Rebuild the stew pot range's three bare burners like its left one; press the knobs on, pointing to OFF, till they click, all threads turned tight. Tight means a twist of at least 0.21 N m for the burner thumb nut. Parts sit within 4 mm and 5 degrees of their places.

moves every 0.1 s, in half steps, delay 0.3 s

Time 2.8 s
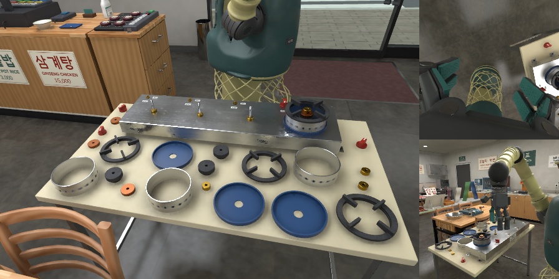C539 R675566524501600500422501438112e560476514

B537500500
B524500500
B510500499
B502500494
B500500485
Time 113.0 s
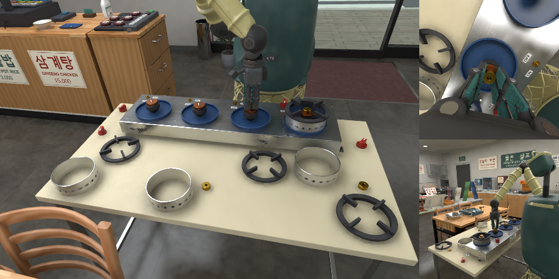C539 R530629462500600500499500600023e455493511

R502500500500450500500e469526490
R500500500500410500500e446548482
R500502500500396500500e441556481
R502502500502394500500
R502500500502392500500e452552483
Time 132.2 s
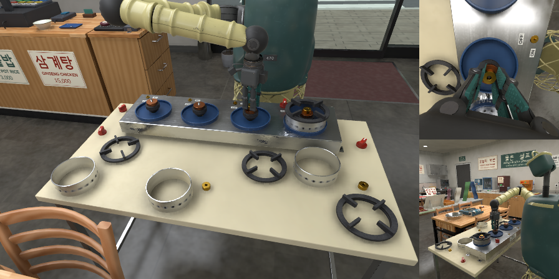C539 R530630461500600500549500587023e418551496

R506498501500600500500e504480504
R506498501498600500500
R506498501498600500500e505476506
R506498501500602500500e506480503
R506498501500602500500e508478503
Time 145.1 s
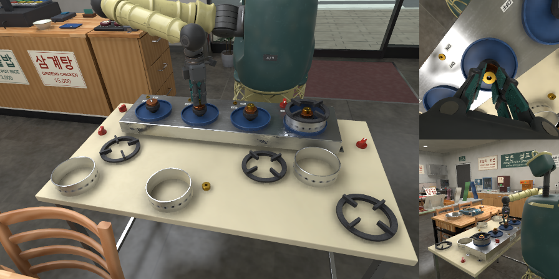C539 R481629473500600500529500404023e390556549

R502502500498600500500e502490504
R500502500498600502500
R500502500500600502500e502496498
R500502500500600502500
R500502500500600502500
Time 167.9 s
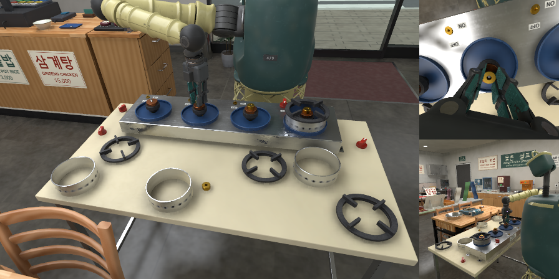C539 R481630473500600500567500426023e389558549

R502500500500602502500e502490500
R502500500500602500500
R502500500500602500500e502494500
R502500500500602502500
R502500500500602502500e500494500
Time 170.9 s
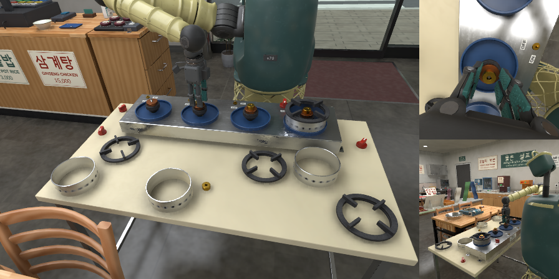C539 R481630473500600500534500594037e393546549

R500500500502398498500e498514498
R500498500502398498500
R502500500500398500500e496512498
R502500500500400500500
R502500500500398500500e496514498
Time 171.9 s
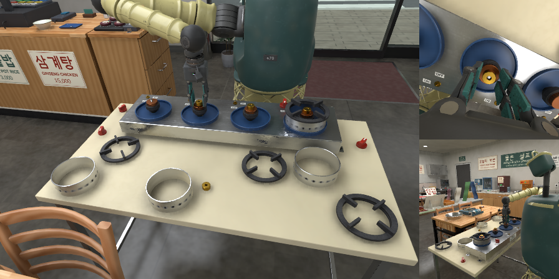C539 R481630473500600500400500503037e391552549

R502498500500398500500
R500500500502398500500e496512498
R500500500502398498500
R502500500500400498500
R502498500500400498500e498508500
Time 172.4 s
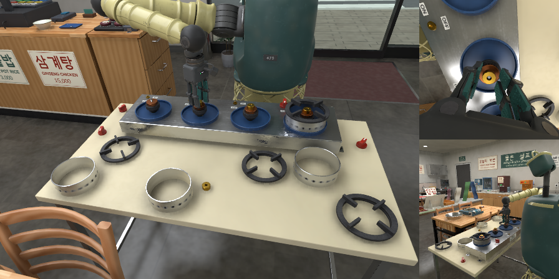C539 R481630473500600499442499419037e390555549

R502498500500398500500
R500500500500398500500
R500500500500398498500e496514500
R502500500500398498500
R500500500500398500500
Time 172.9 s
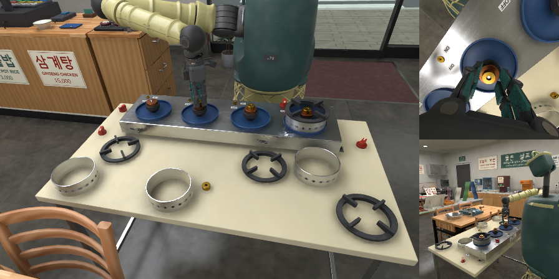C539 R481630473500600500535500406037e390557549

R502498500500398500500e498508498
R502500502500398498500
R500502500500400498500
R500500500500400500500e500510496
R502498500500400500500
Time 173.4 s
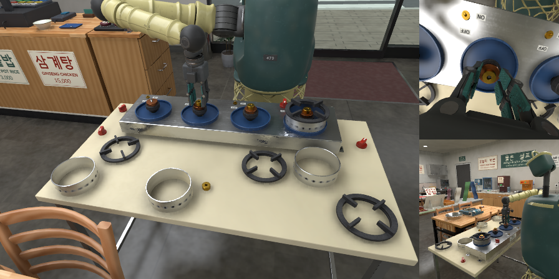C539 R481630473500600500597500477037e389560548

R502500500500428500500
R502500500500470500500
hold
R500500500502502500463
hold
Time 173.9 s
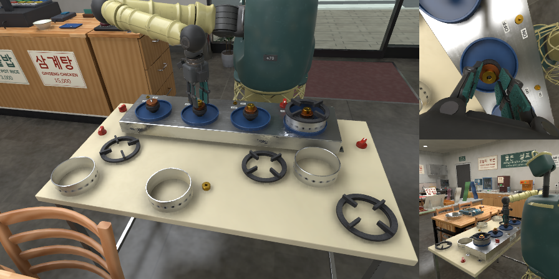C539 R481630473500600500580500560037e389561548

R500498500500500500500
R502498500
hold
hold
hold
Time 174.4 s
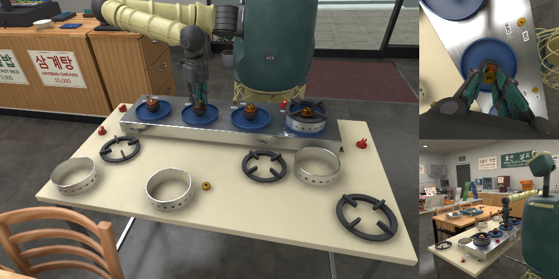C539 R481630473500600501578500562023e389561548

R502498500500544500500
R502500500500588500500e500496502
R502500500498602502500
R502500500500602502500e498498502
R502500500500602502500
R502500500500602502500
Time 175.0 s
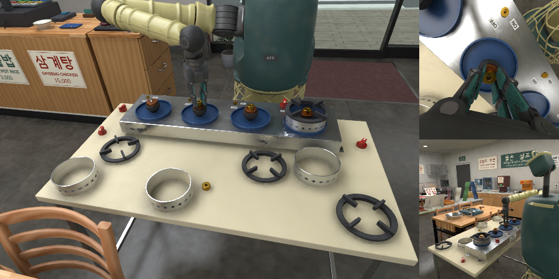C539 R481630473500600501597499524023e389561548

R502500500500602502500e500490502
R502500500500602502500
R502500500500602502500e500496500
R502500500500602502500
R502500500500602502500
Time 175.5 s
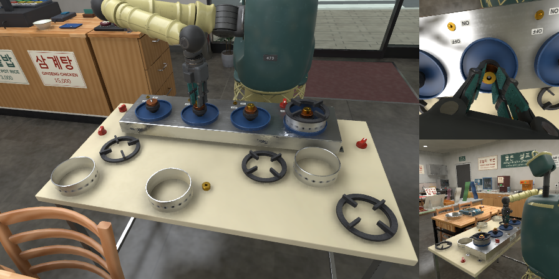C539 R481630473501600500574500433023e389559549

R502500500500600502500e504490498
R502500500500598502500
R502500500500598502500e502494498
R502500500500598502500
R502500500500598500500
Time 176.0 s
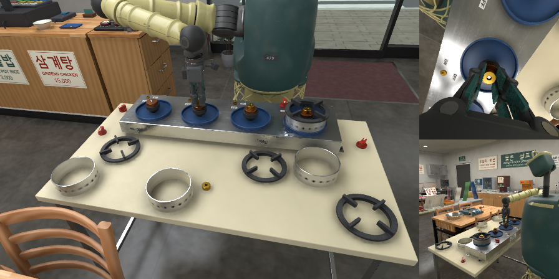C539 R481630473500600500486500401023e390557549

R502500500500598500500e502494500
R500500500500600502500
R500500500500602502500e502492500
R500500500500602502500
R500500500500602502500e504490498
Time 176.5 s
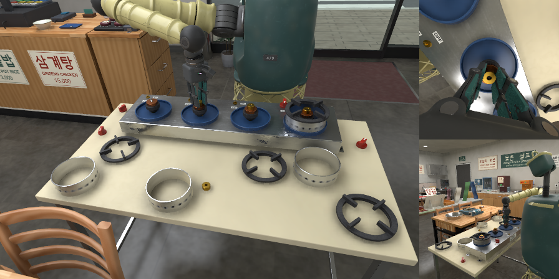C539 R481630473500600500412500453023e390554549

R500500500500602502500
R500500500500602502500e506488497
R500500500500592502500
R500498500500578502500e502494500
R500498500500560502500
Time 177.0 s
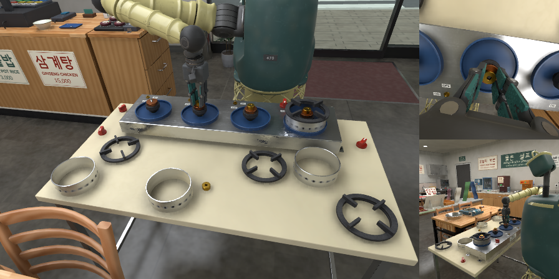C539 R481630473500600500412500547024e391551549

R500500500500542500500
R500500500500526500500
hold
hold
R500500500500504500515
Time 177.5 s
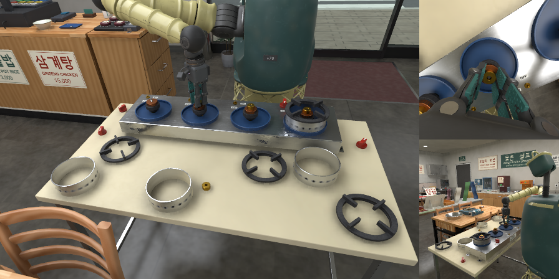C539 R481630473500600500451500587024e392549549

hold
hold
hold
R502498500
hold
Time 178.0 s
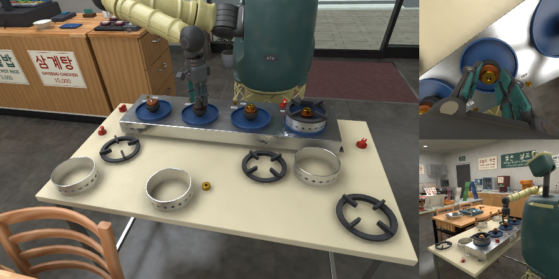C539 R481630473500600500454500589039e392549549

hold
R500496500
R502478498
R503462490
R506464463500498502500e513480474
R508478433
R510498410500498500500
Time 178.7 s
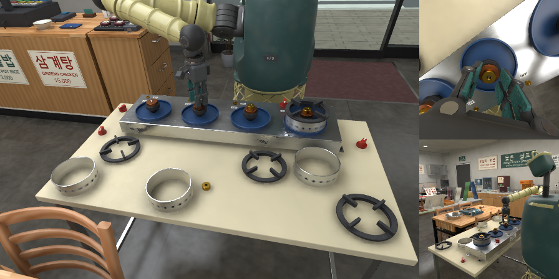C539 R481628473500600500454500589039e392548550

R509512402e531484424
R509520402500498500500e533494420
R511526400498496500500e535496421
R511528400e536498425
R511528402498498500500e537508423
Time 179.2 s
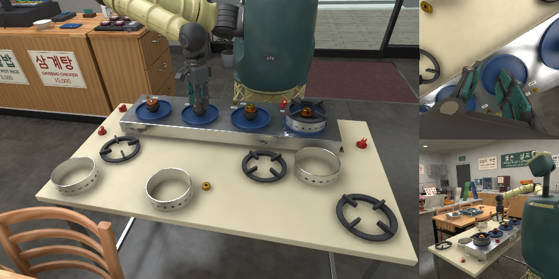C539 R482624454500600501453499588039e398542535

R511530404
R509532404498498500500
R509530402498496500500e540516431
R511530404e540524431
R510532410498498500500e539526437
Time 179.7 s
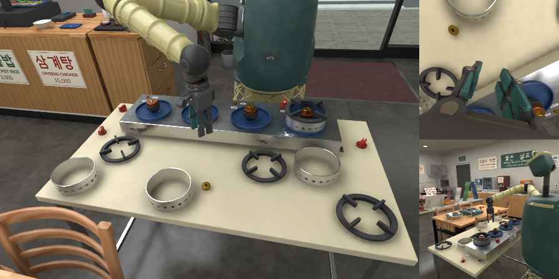C539 R485632427500600501451499587039e409543513

R509532418
R506528433496498500500
R504524447
R502520468
R502514482
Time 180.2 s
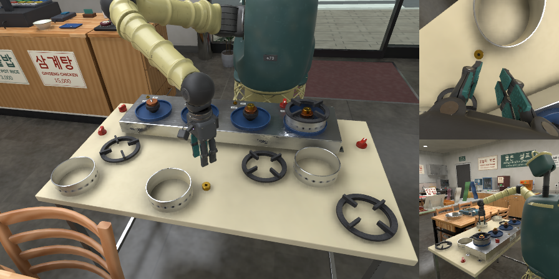C539 R487640402500600502449498586039e421548494

R501506494
R500502500
hold
R500500500
hold
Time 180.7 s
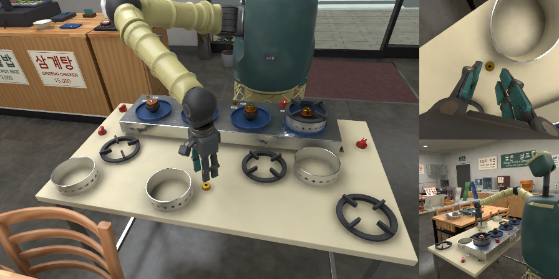C539 R487645393500600500448500585039e426551488

hold
R498524500e496520496
R496548500e495530493
R496558500e499530490
R500552500500498498500
R502542502
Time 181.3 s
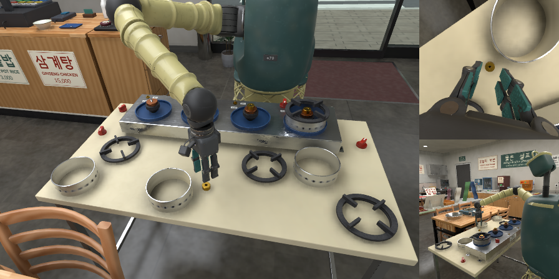C539 R487647393499600500448500585039e425552488

R500528500
R500516500
hold
hold
R502498502500500500461
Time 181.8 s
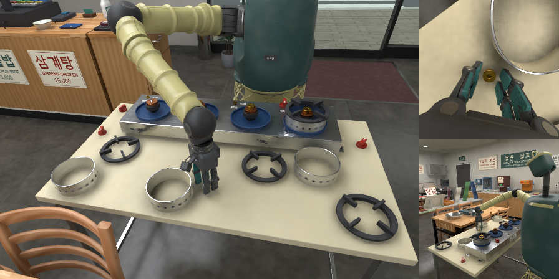C539 R486660393500600500447500585039e425558486

hold
R500500500
hold
hold
hold
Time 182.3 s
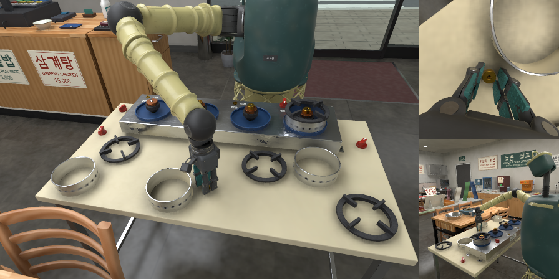C539 R487660393500600500447500585025e425559486

R495482511500490500500
R485464526500478500500e475484529
R470452552500460500500e454484552
R458452573500442500500e440486571
R451458584500434500500e435490582
R450462588502432500500e437494586
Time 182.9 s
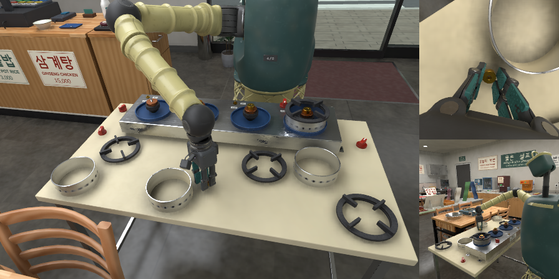C539 R485657396500600500441500581025e423557489

R450464588502432500500e440498590
R450464588502432500500e444500591
R450464590502430500500e447506595
R450466590502430502500e449510599
R448466589502432502500e453518600
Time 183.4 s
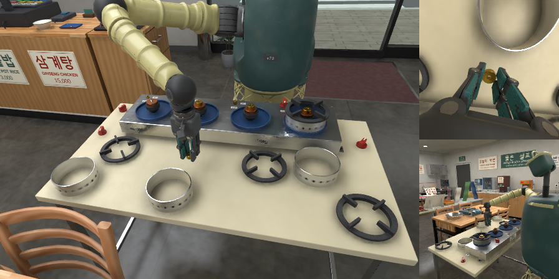C539 R472645418500600499405500532025e405554512

R450466588504432500500e457524600
R450466588504432500500
R450466588502432500500
R450466590502432500500
R450466588502432502500
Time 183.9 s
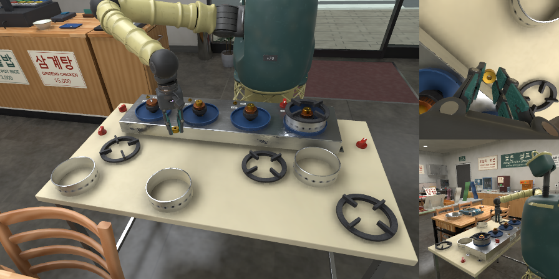C539 R458636443500600499406500467025e391558540

R451468584502434502500
R455470580502438500500
R463476567502448500500
R470480552502460502500
R480486533502472502500
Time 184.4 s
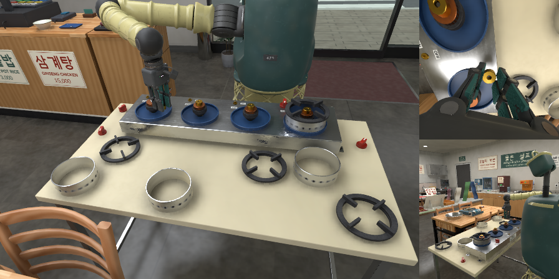C539 R445627468500600499444499417025e384568571

R488492521502482500500
R495496511
hold
hold
hold
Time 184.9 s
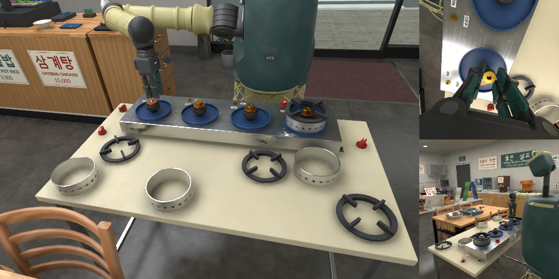C539 R438623481500600499476499403025e383577587

R500498500
hold
hold
hold
R483504512
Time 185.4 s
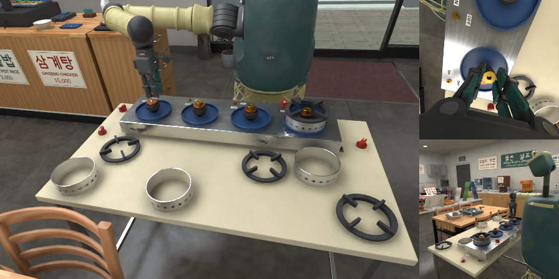C539 R437622481500600500476500403025e383577587

R468512522
R472520519
R487524510
R498522502
R502518500
hold
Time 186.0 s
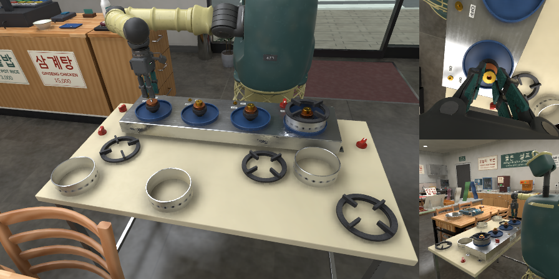C539 R432625484501600499476500403025e383582593

R502502500
hold
hold
R502500500500542500500
R502500500500584502500
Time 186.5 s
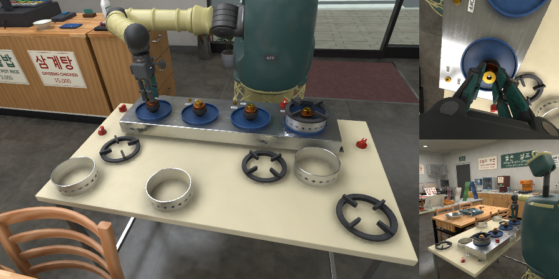C539 R432629485500600500476500403025e383583593

R502500500500596502500
R502500500500596502500
R500502500500598500500
R500502500500598500500
R500502500500598502500
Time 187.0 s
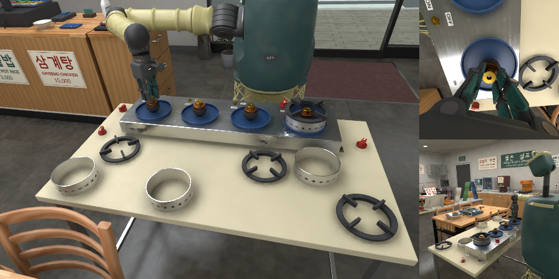C539 R432629485500600500433500426025e383583593

R500502498500598502500
R500502498500598502500
R500502498500598502500
R500502498500598502500
R500502498500598502500
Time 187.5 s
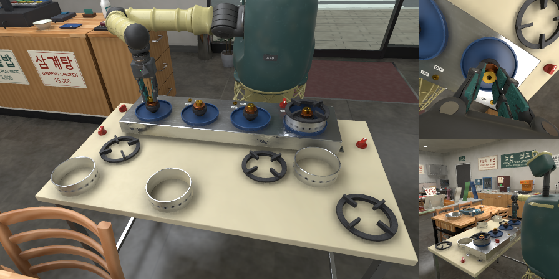C539 R432629485500600500401500511025e383583593

R500502498500600502500
R498500498500600502500
R498500500500598502500
R498500500500598502500
R498500500502598502500
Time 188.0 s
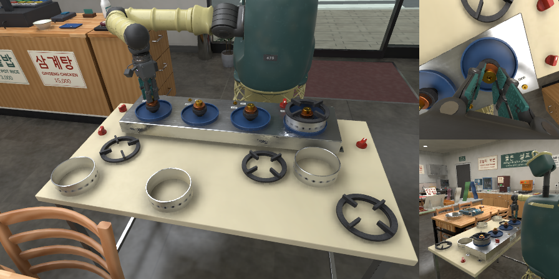C539 R432629485501600500451500587025e383583593

R498500500502598502500
R498500500502598502500
R498500500500586502500
R498500500500548502500
hold
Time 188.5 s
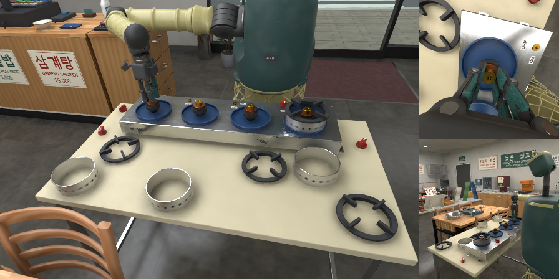C539 R432629485501600500542500591025e383583593

hold
R498502500500500500512
hold
hold
hold
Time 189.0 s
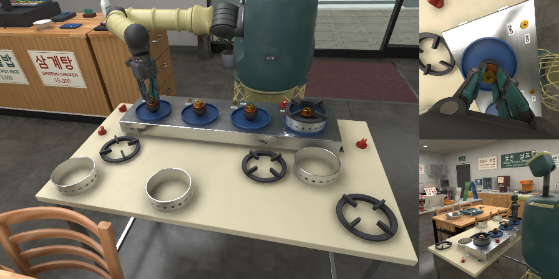C539 R432629484501600500574500568025e383583594

hold
R502498502500470502500
R502498500500426500500
R502498500500404500500
R502498500500398500500
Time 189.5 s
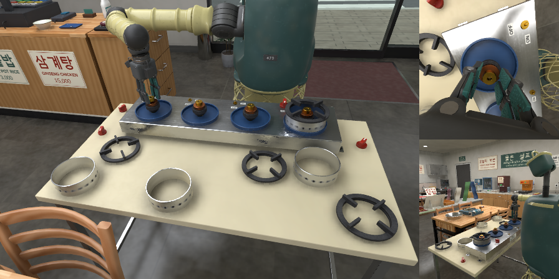C539 R432630485501600500574500567037e383583594

R502500500500398500500e498504496
R500500500502398500500
R500500500502398500500
R502498500500398498500
R502498500500398498500
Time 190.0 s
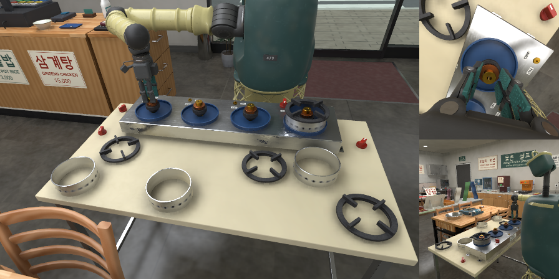C539 R432629485500600500498500600037e383583593

R502498500500398500500
R502500500500400500500
R502500500500400498500
R502498500500398498500
R500498500500398500500
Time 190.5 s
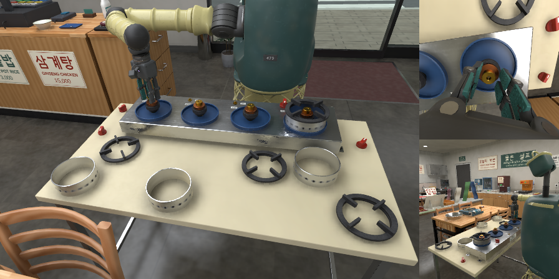C539 R432629485500600500415500553037e383583593

R502500500500398500500
R502500500500398500500
R502498500500398500500
R502498500500398498500
R502498500500398498500
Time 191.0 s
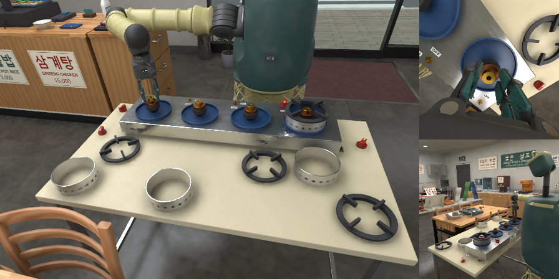C539 R432629485500600500408500460037e383583593

R500498500500400500500
R500500500500398500500
R502500500500398498500
R502498502500400498500
R502498502500398500500
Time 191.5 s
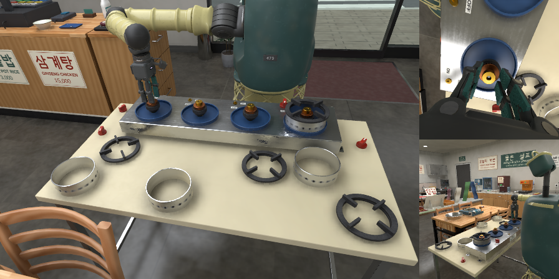C539 R432629484500600500482500402037e383583593

R502500500500398500500
R502500500500398498500
R500498500500398498500
R500498500500400500500
R502500500500398500500
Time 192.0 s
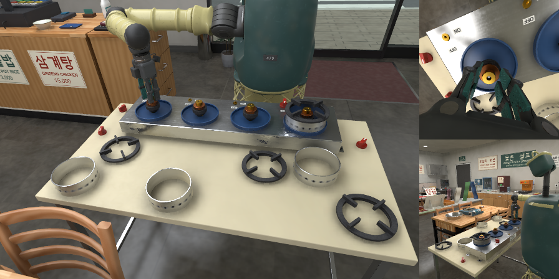C539 R432629485500600500572500430037e383583593

R502500500500414498500
R502498500500456498500
R502498500500488500500
hold
R500500500500500500463
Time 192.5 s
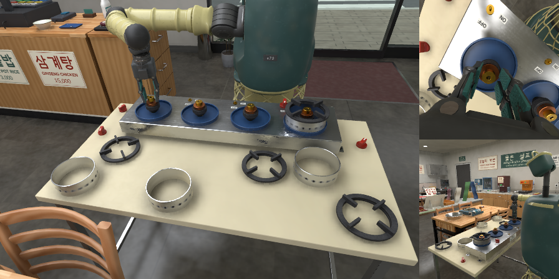C539 R432629485501600500599499516037e383583593

hold
hold
R502498500
hold
hold
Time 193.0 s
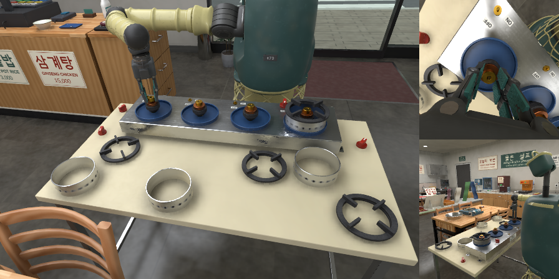C539 R432629485501600500598499522023e383583593

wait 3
R504496500
hold
hold
R504496500500544502500
R504496500500588502500
R504498500500602502500
R504498500498602502500
R504498500500602502500
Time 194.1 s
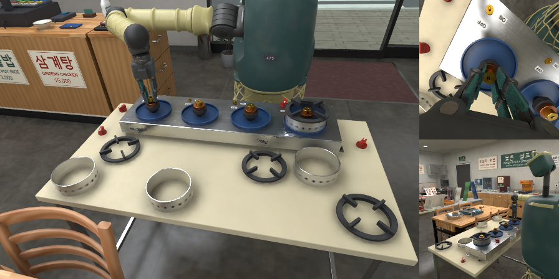C539 R432629485500600500600500499023e383583593

R504498500500604500500
R504498500500604500500
R504498500500604502500
R504498500500602502500
R504498500500602502500
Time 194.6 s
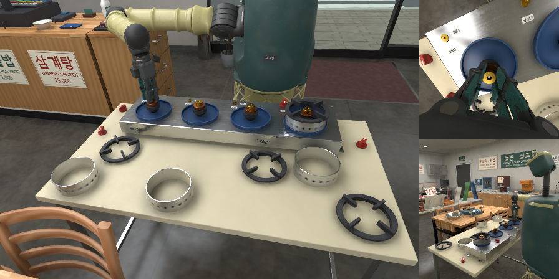C539 R432629485500600500555499416023e383583594

R504498500500604500500
R504498500500604500500
R504498500500604502500
R504498500500602502500
R504498500500602500500
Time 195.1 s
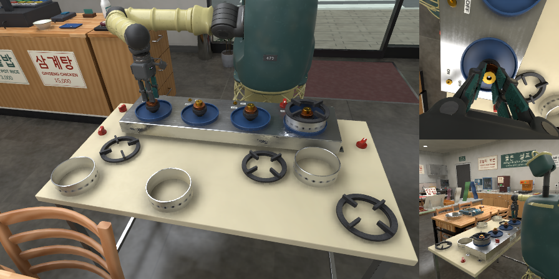C539 R432629485500600500461500408023e383583593

R502498500500602500500
R502498500500602502500
R504498500500604502500
R504498500500604502500
R504498500500602502500
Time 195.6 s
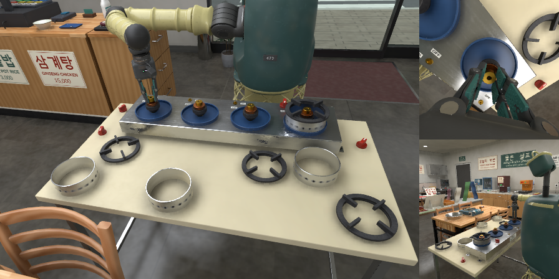C539 R432630485500600500402500481023e383582593

R502498500500602502500
R502498500500602502500
R502498500500602502500
R502498500500602502500
R504498500500602502500
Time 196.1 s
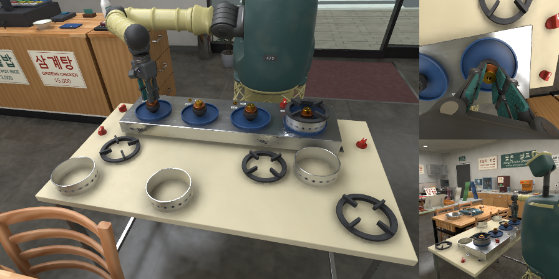C539 R432630485500600500430500571023e383582593

R504498500500602502500
R502498500500602500500
R502498500500602500500
R504498500500602500500
R504498500500574500500
